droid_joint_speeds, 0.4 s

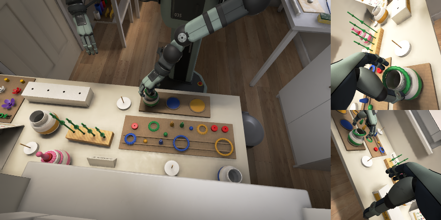R joints 158 3 -58 123 -61 -22 -52, 391 -350 963, 0 0 -100, 86 52 1, 81, tips 13 -10 103, 18 89 104, 3 90 105, -11 90 102. L joints 123 4 54 101 29 4 -34, 489 -80 853, 0 -1 -100, -72 69 -1, 63, tips 13 -1 104, 20 -77 105, 5 -77 105, -8 -34 55. Torso joints 622. Base. Camera 895 71 1478, -46 -9 -88, -23 97 2

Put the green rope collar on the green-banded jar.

[0.00, 0.00, 0.00, 0.00, 0.00, 0.00, 0.00, 0.00, 0.000, 0.000, 0.000, 0.000, 0.000, 0.000, 0.000, 0.000, 0.000, 0.000, 0.000, 0.000, -0.08, 0.20, -0.08, 0.32, -0.31, 0.59, -0.18, 0.09, 0.000, 0.012, 0.000, 0.000, -0.014, 0.000, 0.000, -0.012, 0.000, 0.000, 0.000, 0.000, 0.000, 0.000, 0.000, 0.000]
